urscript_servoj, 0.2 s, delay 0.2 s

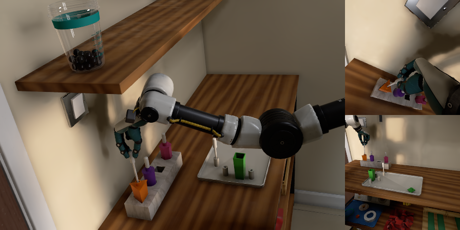R joints 67 -10 48 -16 -77 21, 728 -147 209, 3 4 -100, 97 -24 2, 6, tips 15 36 124, 24 58 126, 6 57 126, -10 41 64, -22 40 57. Torso joints 370. Base. Camera 330 637 758, 28 -84 -46, -96 -25 -14
servoj([1.1744, -0.1798, 0.8340, -0.2789, -1.3526, 0.3699])
rq_move(239)
set_thumb([0.015, 0.036, 0.124])
set_index([0.024, 0.058, 0.126])
set_middle([0.006, 0.057, 0.126])
set_ring([-0.010, 0.041, 0.064])
set_little([-0.022, 0.040, 0.057])
set_torso([0.370])
set_base([0.000, 0.000, 0.0000])

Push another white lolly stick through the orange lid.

servoj([1.1580, -0.1809, 0.8304, -0.2825, -1.3332, 0.3747])
rq_move(255)
set_thumb([0.016, 0.039, 0.124])
set_index([0.024, 0.056, 0.125])
set_middle([0.006, 0.055, 0.125])
set_little([-0.021, 0.040, 0.057])
